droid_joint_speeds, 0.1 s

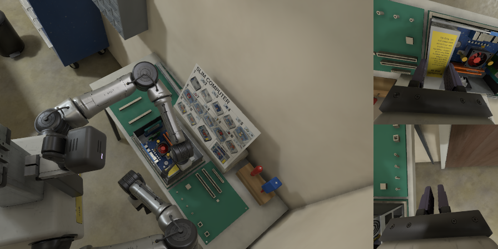R joints 94 4 -121 127 76 -98 3, 322 -66 99, 31 -48 -82, -84 -54 0, 13. L joints 98 26 -114 105 92 -69 102, 485 87 130, 0 0 -100, -43 90 0, 40. Torso joints 352. Base. Camera 359 -243 1254, 16 42 -90, 98 -20 8

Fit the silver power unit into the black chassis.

[0.00, 0.00, 0.00, -0.01, 0.00, 0.00, 0.00, 0.87, -0.11, -0.02, -0.04, -0.05, -0.11, 0.07, 0.01, 0.68, 0.001, 0.000, 0.000, 0.00]
